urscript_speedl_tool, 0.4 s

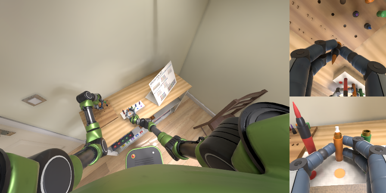R -161 874 399, -59 11 80, 81 0 59, 8, tips 0 -11 144, 12 14 146, -12 13 146. L -399 791 398, -4 99 -9, 31 10 95, 3, tips 0 11 144, 12 -9 146, -12 -9 147. Base. Camera 939, 0 84 54, 100 0 0

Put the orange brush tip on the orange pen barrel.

speedl(in_tool([0.000, 0.000, 0.000, 0.00, 0.00, 0.00]), a=5) # right
rq_move(255) # right
set_thumb([0.000, -0.003, 0.001]) # right
set_index([0.000, 0.000, 0.000]) # right
set_middle([0.000, 0.000, 0.000]) # right
speedl(in_tool([-0.239, 0.090, -0.050, 0.02, 0.02, 0.13]), a=5) # left
rq_move(255) # left
set_thumb([0.000, 0.000, 0.000]) # left
set_index([0.000, 0.000, 0.000]) # left
set_middle([0.000, 0.000, 0.000]) # left
set_base([0.000, 0.000, 0.000])
